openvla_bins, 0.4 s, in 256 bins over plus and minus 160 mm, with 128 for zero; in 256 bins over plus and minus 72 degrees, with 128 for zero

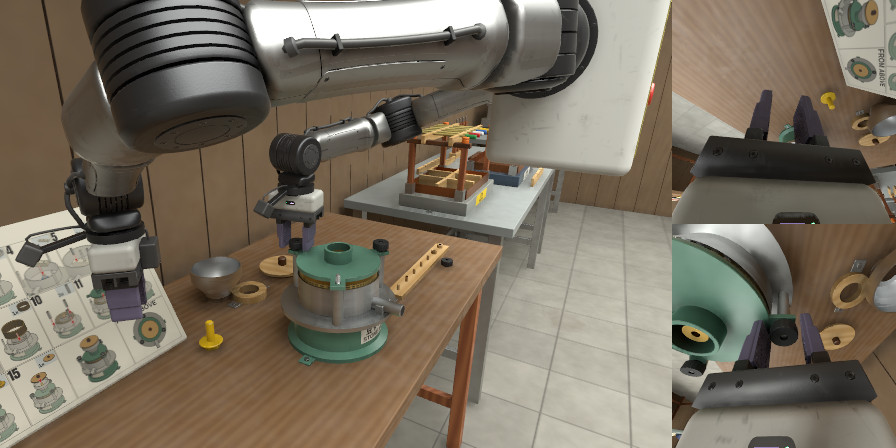R -78 33 877, -2 94 34, -95 -13 29, 39. L -289 112 620, -1 94 34, -24 -33 91, 30. Base. Camera 505, 1 -94 -34

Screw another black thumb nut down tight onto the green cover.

128 128 128 130 62 104 105 128 128 128 128 128 128 80 128 128 128
